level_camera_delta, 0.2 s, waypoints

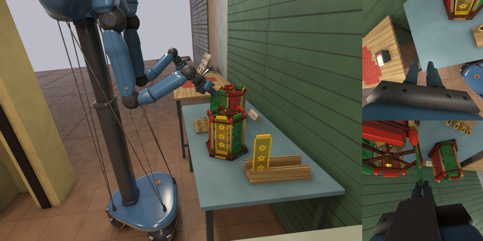R 158 359 1093, 62 67 41, -56 1 83, 9. L 18 362 1627, 43 85 29, -38 47 -80, 24. Base. Camera 1447, -4 42 91, 100 9 0

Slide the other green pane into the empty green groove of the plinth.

R499534500500501501497 L500500500 B500500500
